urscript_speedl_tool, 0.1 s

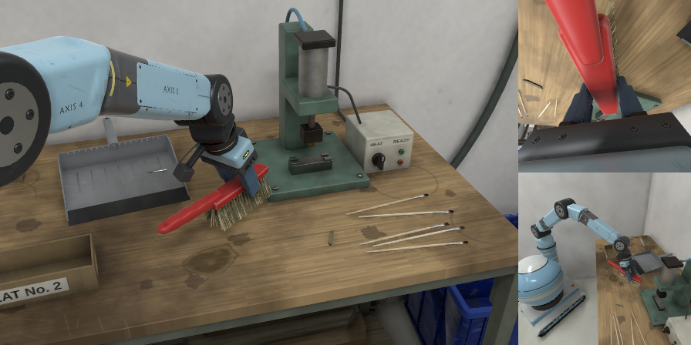R -44 564 874, 25 91 32, -80 1 60, 40. Camera 1424, -1 53 85, 100 2 0

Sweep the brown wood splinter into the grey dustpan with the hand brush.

speedl(in_tool([-0.029, -0.260, 0.014, -0.20, 0.02, -0.53]), a=5)
rq_move(173)
